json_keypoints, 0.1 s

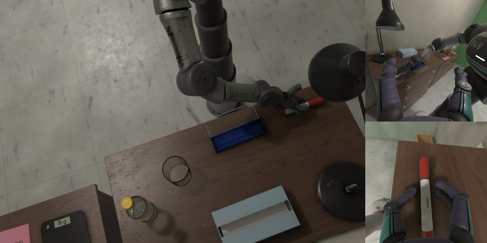R 403 -172 30, 60 40 -69, 69 -69 21, 30, tips 0 -21 96, 8 20 97, -8 20 97. L 281 103 351, -5 -100 -9, -98 3 19, 83, tips 0 50 96, 8 -49 97, -8 -49 97. Camera 446 -665 1114, -31 24 -92, 87 47 -17
{"right": {"points": [330.8, -219.7, 112.4, 386.1, -154.7, 24.5, 420.5, -189.0, 34.8], "thumb": [0.0, -21.0, 96.3], "index": [7.6, 19.9, 96.6], "middle": [-7.6, 19.9, 96.6]}, "left": {"points": [286.9, 222.8, 361.7, 230.5, 105.0, 360.8, 331.8, 101.8, 341.5], "thumb": [0.0, 50.0, 96.0], "index": [7.6, -49.4, 96.7], "middle": [-7.6, -49.4, 96.7]}}

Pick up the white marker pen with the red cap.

{"right": {"points": [334.9, -216.9, 97.7, 390.0, -151.8, 9.7, 425.0, -186.6, 20.2], "thumb": [0.0, -21.2, 96.0], "index": [7.6, 20.2, 96.4], "middle": [-7.6, 20.2, 96.4]}, "left": {"points": [286.5, 222.6, 361.9, 230.0, 104.8, 361.0, 331.3, 101.6, 341.8]}}
